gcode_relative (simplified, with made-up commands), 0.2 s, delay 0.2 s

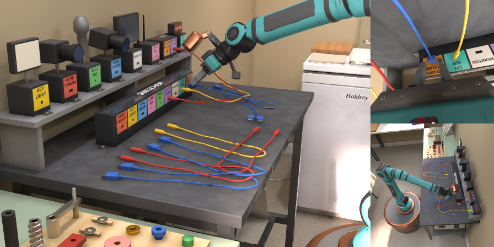R 718 -183 65, 70 -4 -71, 5 100 0, 30. Camera 211 1380 463, 31 -89 -32, -94 -33 1

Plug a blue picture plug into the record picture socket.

G91 G1 X-13.6 Y-34.5 Z18.4 A-0.1 B0.2 C-5.5 S32.7
